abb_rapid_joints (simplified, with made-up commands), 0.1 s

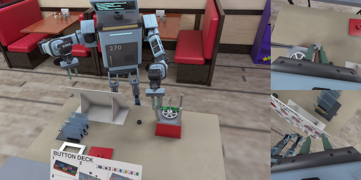R joints 75 79 -50 124 89 -94 19, 373 -373 347, 16 7 -99, 42 -91 0, 36. L joints 71 7 -37 59 26 -76 2, 703 138 245, 53 -8 -84, -37 -91 -15, 18. Torso joints 500. Base. Camera 1632 -95 1074, -81 10 -58, 15 99 -5
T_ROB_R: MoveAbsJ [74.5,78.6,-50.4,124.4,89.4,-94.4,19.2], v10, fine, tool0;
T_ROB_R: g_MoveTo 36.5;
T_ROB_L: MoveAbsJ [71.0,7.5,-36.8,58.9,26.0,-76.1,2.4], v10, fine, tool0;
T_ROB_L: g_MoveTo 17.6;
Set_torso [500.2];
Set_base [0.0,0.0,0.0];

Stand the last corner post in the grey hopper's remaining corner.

T_ROB_L: MoveAbsJ [70.1,8.0,-36.1,60.3,26.3,-74.9,2.7], v60, fine, tool0;
T_ROB_L: g_MoveTo 0.2;
